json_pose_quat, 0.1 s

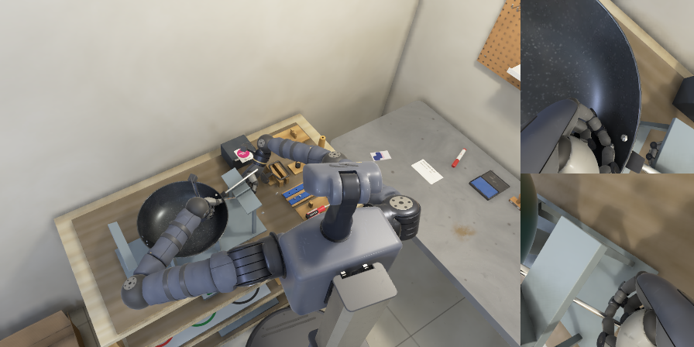R 507 81 97, -88 22 -43, 47 54 -69, 0, tips 18 42 105, 19 56 107, 7 45 63, -11 43 56, -22 42 51. L 477 209 166, 29 -80 -53, -43 -60 68, 0, tips 19 -37 106, 19 -54 108, 6 -44 67, -10 -42 60, -22 -41 54. Base. Camera -417 386 1478, 58 -22 -78, -33 -94 2
{"right": {"position": [0.507, 0.081, 0.097], "rotation": [0.509, -0.448, -0.717, 0.165], "gripper": 0.000, "thumb": [0.018, 0.042, 0.105], "index": [0.019, 0.056, 0.107], "middle": [0.007, 0.045, 0.063], "ring": [-0.011, 0.043, 0.056], "little": [-0.022, 0.042, 0.051]}, "left": {"position": [0.477, 0.209, 0.166], "rotation": [0.427, 0.864, -0.133, 0.231], "gripper": 0.000, "thumb": [0.019, -0.037, 0.106], "index": [0.019, -0.054, 0.108], "middle": [0.006, -0.044, 0.067], "ring": [-0.010, -0.042, 0.060], "little": [-0.022, -0.041, 0.054]}, "base": [0.000, 0.000, 0.000]}

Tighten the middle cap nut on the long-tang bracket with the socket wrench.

{"right": {"position": [0.506, 0.082, 0.098], "rotation": [0.517, -0.439, -0.710, 0.187], "thumb": [0.022, 0.064, 0.089], "index": [0.028, 0.025, 0.075], "ring": [-0.010, 0.043, 0.056]}, "left": {"position": [0.476, 0.208, 0.164], "rotation": [0.421, 0.862, -0.146, 0.241], "thumb": [0.017, -0.038, 0.105], "index": [0.019, -0.050, 0.106], "middle": [0.006, -0.044, 0.066], "ring": [-0.010, -0.042, 0.059], "little": [-0.021, -0.041, 0.053]}}
